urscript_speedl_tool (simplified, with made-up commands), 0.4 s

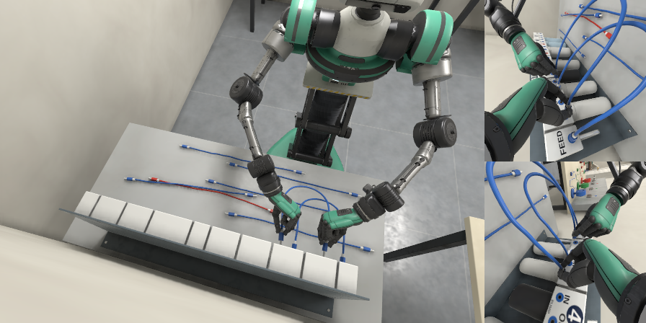R 106 817 175, -18 70 -68, 96 -1 -27, 1, tips 16 35 124, 16 57 126, 6 45 62, -10 43 56, -22 42 51. L 237 815 138, -20 71 -68, 96 0 -28, 1, tips 16 -37 124, 17 -60 126, 7 -45 63, -10 -43 56, -22 -42 51. Base. Camera 1022, -2 89 45, 100 2 0

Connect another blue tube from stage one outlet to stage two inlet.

right: speedl(in_tool([-0.001, -0.001, 0.003, 0.00, 0.00, 0.00]), a=5)
right: rq_move(255)
right: set_thumb([0.000, -0.017, 0.008])
right: set_index([-0.003, 0.017, 0.010])
right: set_middle([0.000, 0.000, 0.000])
right: set_ring([0.000, 0.000, 0.000])
right: set_little([0.000, 0.000, 0.000])
left: speedl(in_tool([-0.001, -0.002, 0.002, 0.00, 0.00, 0.00]), a=5)
left: rq_move(255)
left: set_thumb([-0.001, 0.036, 0.022])
left: set_index([-0.006, -0.037, 0.023])
left: set_middle([0.000, 0.000, 0.000])
left: set_ring([0.001, 0.001, -0.002])
left: set_little([0.000, 0.000, 0.000])
set_base([0.000, 0.000, 0.000])
